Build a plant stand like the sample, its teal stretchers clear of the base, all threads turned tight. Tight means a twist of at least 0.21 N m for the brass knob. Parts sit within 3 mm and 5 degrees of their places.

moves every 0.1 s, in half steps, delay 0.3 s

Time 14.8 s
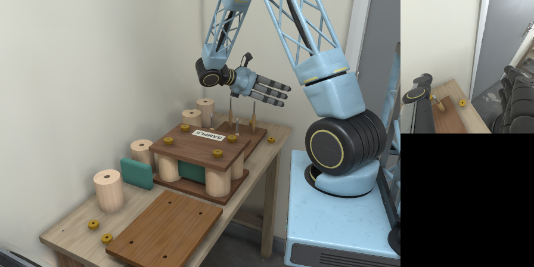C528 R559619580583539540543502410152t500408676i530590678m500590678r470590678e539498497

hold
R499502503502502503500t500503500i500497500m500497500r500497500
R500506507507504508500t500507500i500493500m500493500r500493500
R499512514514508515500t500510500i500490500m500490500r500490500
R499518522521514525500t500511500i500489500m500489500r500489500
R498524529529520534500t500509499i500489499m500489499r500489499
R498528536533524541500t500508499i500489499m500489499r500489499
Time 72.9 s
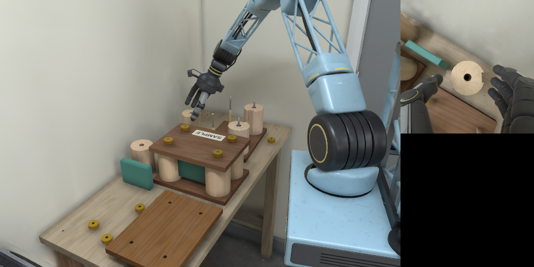C528 R486654607451587499497500600107t500433676i530564678m500564678r470562678e562520531

Rt500504500i500496500m500495500r500495500
R499502498t500504500i500496500m500495500r500495500
Rt500504500i500496500m500495500r500495500
Rt500504500i500495500m500495500r500495500
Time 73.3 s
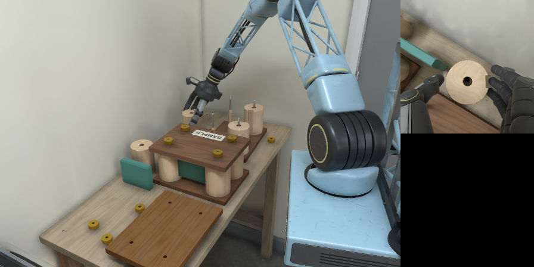C528 R484660607451587499497500600099t500436676i530560678m500558678r470557678e561522533

Rt500504500i500495500m500495500r500495500
Rt500504500i500495500m500495500r500495500
Rt500504500i500495500m500495500r500495500
Rt500504500i500495500m500495500r500495500
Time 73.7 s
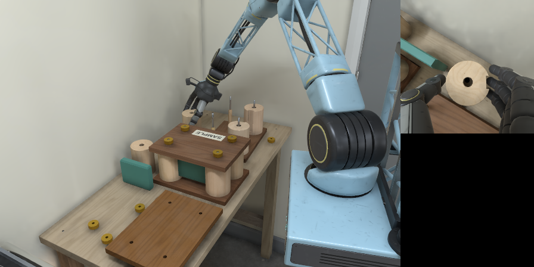C528 R484660607451587499498500600089t500440676i530555678m500553678r470551678e561522533

Rt500505500i500495500m500495500r500495500
Rt500505500i500495500m500495500r500500499
Rt500505500i500495500m500495500r500501500
Rt500505500i500495500m500495500r500501500
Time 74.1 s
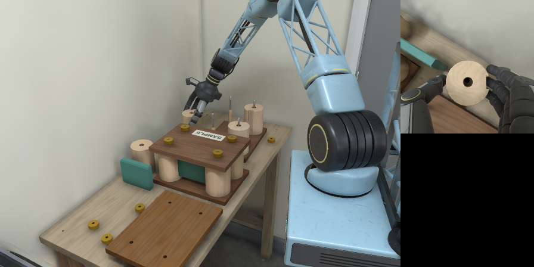C528 R484660607451587499498500600079t500445676i530549678m500547678r470546678e561522533

Rt500499500i500495500m500499500
R500498500t500499500i500495500
Rt500501500i500499500
Rt500513499i500496499m500494499r500494500
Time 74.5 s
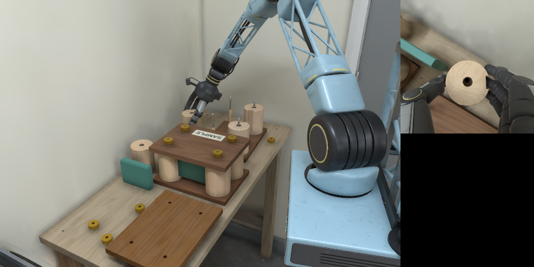C528 R484660607451587499498500600073t500448676i530544678m500544678r470547678e561522533

Rt500524496i500490498m500488498r500489498
R502500499t500531494i500485497m500484497r500485498
Rm500484497
Rt500530494i500484497m500482497r500484498
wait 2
R500492500
R500482500
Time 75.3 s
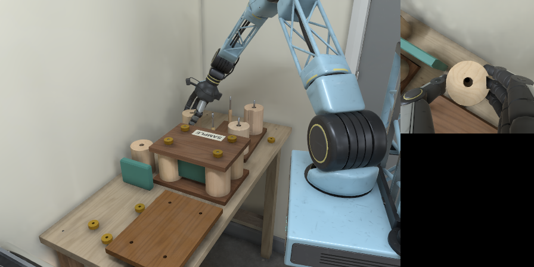C528 R484660606451587499498500600069t500450676i530542678m500543678r470544678e561522533

R501462497500502500500
R502444496
R507422492500504500500
R513410486499508498500
R516400479499510498500
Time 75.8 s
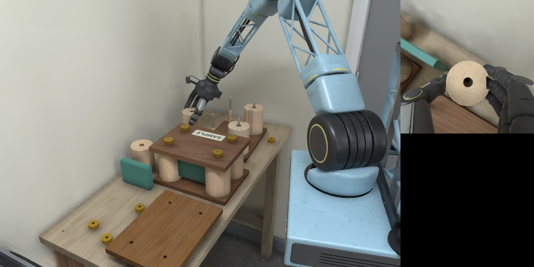C528 R484654606451587499499500600069t500450676i530542678m500543678r470544678e561518530

R517398474499512498500
R519400473500512500500
R521404469500514500500
R528418461499518498500
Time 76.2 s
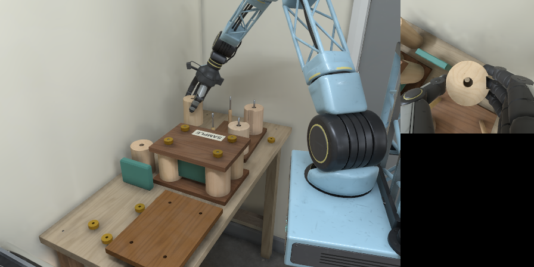C528 R487637603452588502504500600069t500450676i530542678m500543678r470544678e562506518

R535436449499522498500
R544460433499528498500
R552478423500534500500
R554492422500534500500
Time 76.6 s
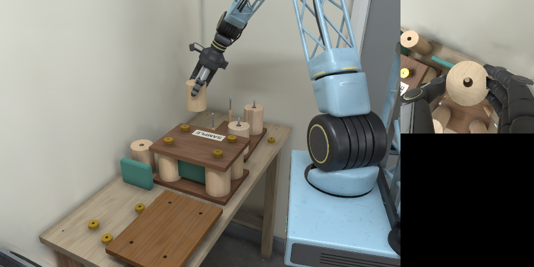C528 R492619596453588507516500599069t500450676i530542678m500543678r470544678e565493501

R547496431500532500500
R534498450500522500500
R521500469500514500500
R511500487
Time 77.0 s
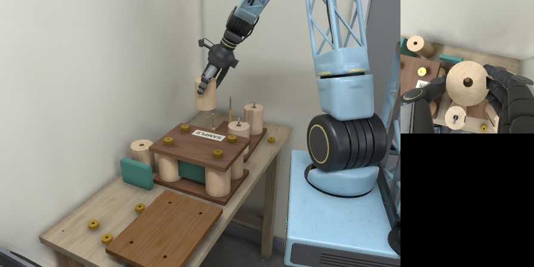C528 R502616582456588519538500592069t500450676i530542678m500543678r470544678e569483483

R504500495498502501500
R500498500
hold
hold
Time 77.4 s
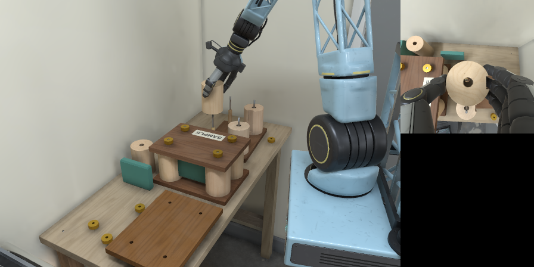C528 R506616576457587523547500589069t500450676i530542678m500543678r470544678e570481478

hold
R500502500499500498500
R500508500498500497500
R498516501498502497500
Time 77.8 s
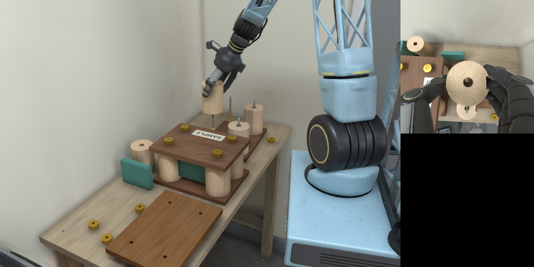C528 R506616576457587522547500588069t500450676i530542678m500543678r470544678e570482478

R500522500
R500520500499500498500
R500514500
R500506500
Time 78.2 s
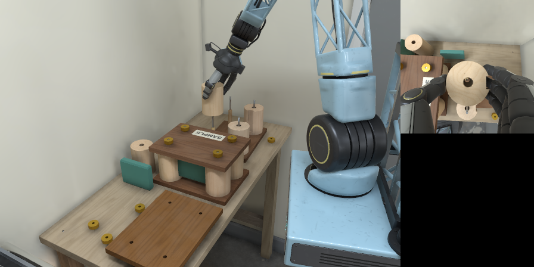C528 R506620576459588522547501588069t500450676i530542678m500543678r470544678e569483481

hold
hold
R499512498e506504510
R499528498
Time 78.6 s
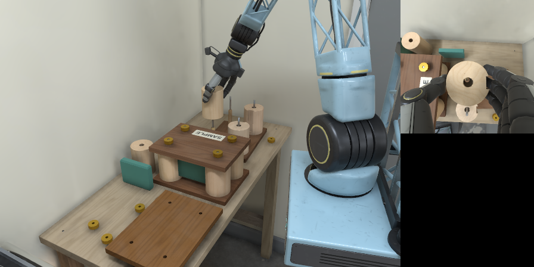C528 R506621576459589521547501588069t500450676i530542678m500543678r470544678e568483482

R502548499
R502558499
R501556497
R502542499
R502526499
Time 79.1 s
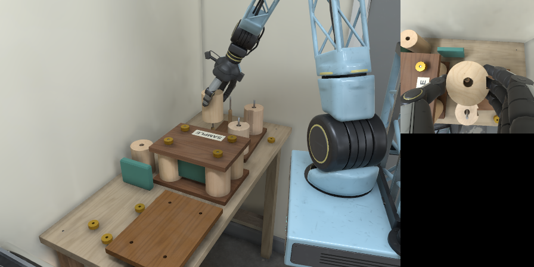C528 R506628576459589521547501588069t500450676i530542678m500543678r470544678e569486489

R502516499
R500508500
hold
hold
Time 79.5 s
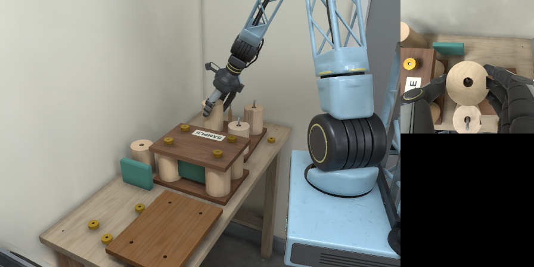C528 R506637576459589521547500588069t500450676i530542678m500543678r470544678e569489494

hold
R502514499
R502532499
R500556500
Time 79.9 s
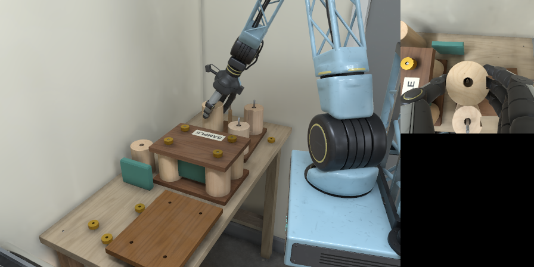C528 R506638576459589521547501588069t500450676i530542678m500543678r470544678e569489495

R500570500
R502568499
R502552499
R500530500
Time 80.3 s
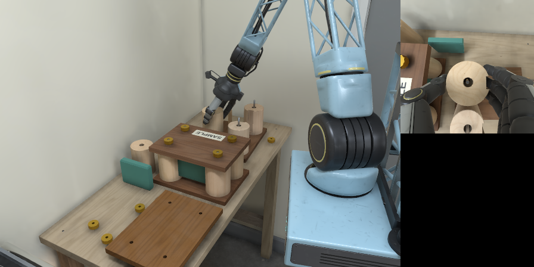C528 R506650576459589521547501588069t500450676i530542678m500543678r470544678e571494503

R500516500
hold
R500504500
hold
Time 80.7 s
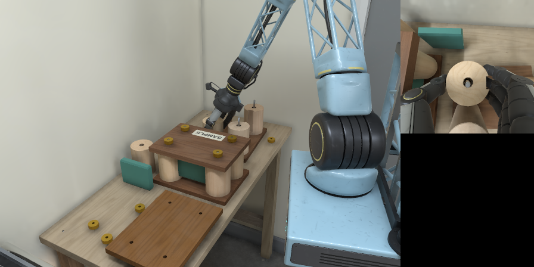C528 R506656576459589521547500588069t500450676i530541678m500543678r470544678e574499511

hold
Rt500523496i500489498m500487498r500488498
Rt500508500i500496500m500495500r500496500
R501502502t500499500i500501500m500501500r500501500
hold
Ri500501500m500501500r500501500
R500500500t500500499i500501500m500501500r500501500
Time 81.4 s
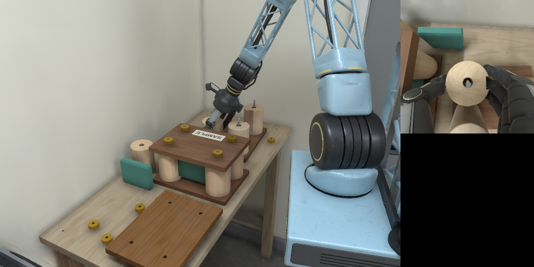C528 R506656576459589522547500588071t500448676i530542678m500543678r470545678e575499511

R502494499t500498500i500503500m500503500r500503500
R505484497t500494500i500510500m500509500r500509500
R509466495t500490500i500514500m500512500r500511500
R511448491t500488500i500515500m500513500r500512500
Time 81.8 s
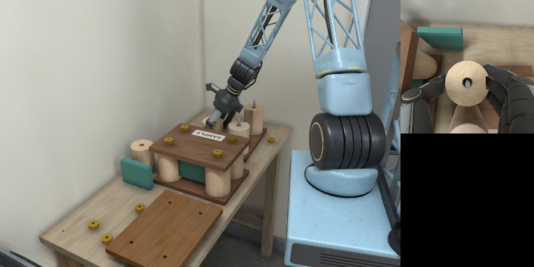C528 R506655576459589521547500588076t500446675i530544678m500546678r470547678e574499511

R506432487501496497500t500489500i500513500m500513500r500511500
R497424479503490494500t500489500i500512500m500512500r500511500
R476424467506482490500t500489500i500512500m500512500r500512500e474458420
R457430458506474487500t500488501i500512500m500512500r500512500e473466426
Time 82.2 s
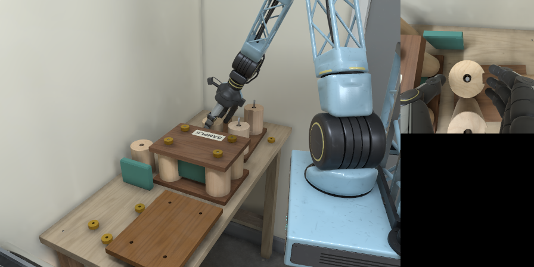C528 R508646575459589521546500589099t500436676i530559678m500559678r470559678e573492501

R439446447508464482500t500488500i500512500m500512500r500512500e469476439
R424462440507458477500t500489501i500511500m500511500r500511500e468484456
R416480436509452476500t500492500e466494474
R416492436507452477500e458500483
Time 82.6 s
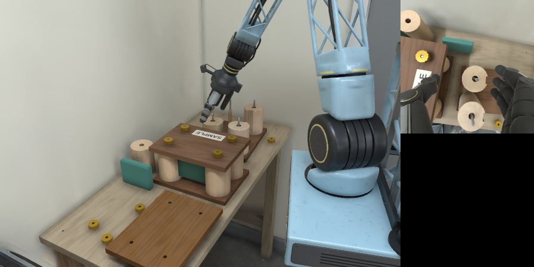C528 R499631565465592519526491596130t500421676i530575678m500575679r470575679e567485486

R411498431506450478500t500499500
R408498429506446478500
R407500427506444478500t500501500
R407500427503444477500
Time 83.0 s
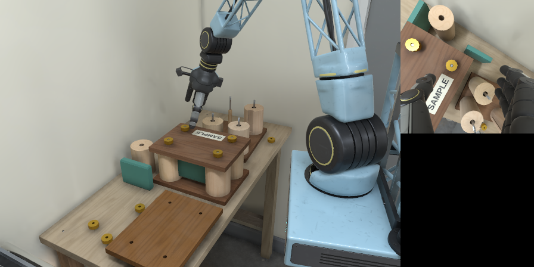C528 R481629551475596513490484598141t500416676i530581678m500581678r470581678e559484481

R405500428500446479500
R405500428498446480500
R409508431499446482500
R412516433498448485500
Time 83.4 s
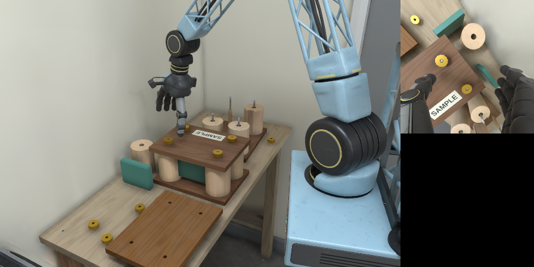C528 R465629537484598508455485588140t500417676i530581678m500581678r470581678e547487480

R424536440496454486500
R436558449496460489500e435546540
R448574459495468491500
R459578469497476495500
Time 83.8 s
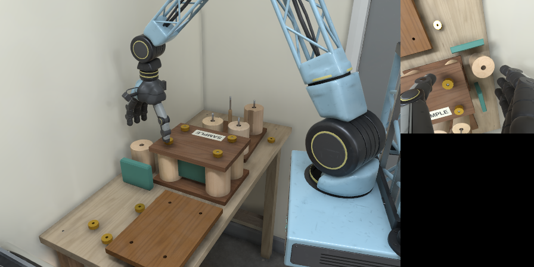C528 R447633523494600503425494566140t500417676i530581678m500581678r470581678e534493484

R472564477498484497500
R482542485499490498500
R493520492500494500500
hold
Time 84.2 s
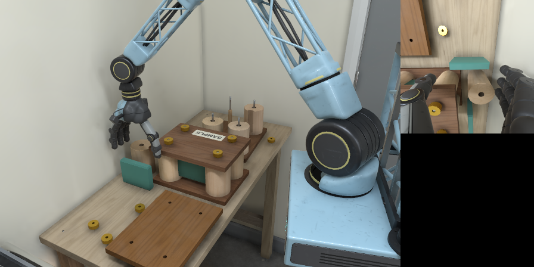C528 R438648516500600500414500551140t500417676i530581678m500581678r470581678e522503491

R500500500
hold
hold
hold
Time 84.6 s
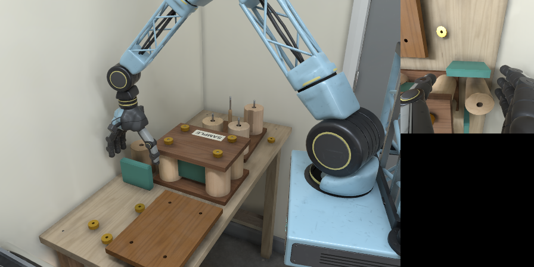C528 R437650515500600500412500548140t500417676i530581678m500581678r470581678e520504491

R501510497
R500524496500498500500
R499540494
R498546497500498500500
R499542498
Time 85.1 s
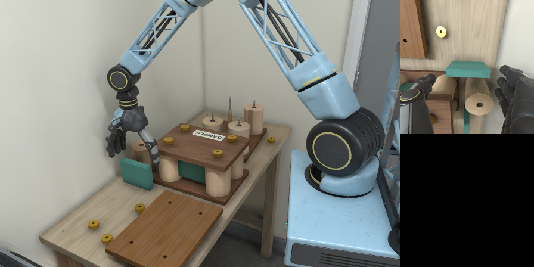C528 R437654515500600500412500548140t500417676i530581678m500581678r470581678e519505492

R500530500
R502516499
hold
hold
